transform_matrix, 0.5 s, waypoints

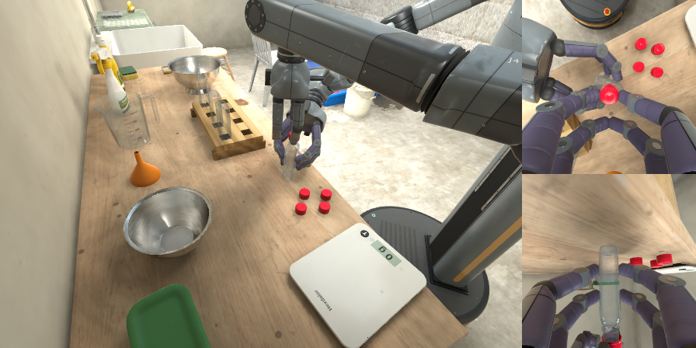R 561 307 55, 4 88 -47, -100 5 0, 25, tips 22 -21 175, 22 22 175, -22 22 175, -22 -22 175. L 583 320 140, 0 0 -100, -31 95 0, 21, tips 22 20 175, 22 -20 176, -22 -6 171, -22 8 171. Camera 454 852 490, 25 -70 -67, -94 -35 2
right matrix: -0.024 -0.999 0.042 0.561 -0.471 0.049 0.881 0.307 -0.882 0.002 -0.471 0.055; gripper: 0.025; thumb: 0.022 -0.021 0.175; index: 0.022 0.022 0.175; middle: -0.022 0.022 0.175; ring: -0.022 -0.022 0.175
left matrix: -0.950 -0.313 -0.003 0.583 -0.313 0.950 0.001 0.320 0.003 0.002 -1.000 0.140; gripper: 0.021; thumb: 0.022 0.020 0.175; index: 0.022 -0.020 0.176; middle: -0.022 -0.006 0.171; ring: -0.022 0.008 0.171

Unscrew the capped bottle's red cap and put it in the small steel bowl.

right matrix: -0.025 -0.999 0.043 0.562 -0.469 0.049 0.882 0.307 -0.883 0.002 -0.470 0.056; gripper: 0.010; thumb: 0.022 -0.005 0.168; index: 0.022 0.000 0.166; middle: -0.022 0.000 0.166; ring: -0.022 0.002 0.164
left matrix: -0.809 -0.588 -0.001 0.579 -0.588 0.809 0.000 0.327 0.001 0.001 -1.000 0.144; gripper: 0.006; thumb: 0.022 -0.003 0.165; index: 0.022 0.015 0.160; middle: -0.022 0.012 0.162; ring: -0.022 -0.011 0.161
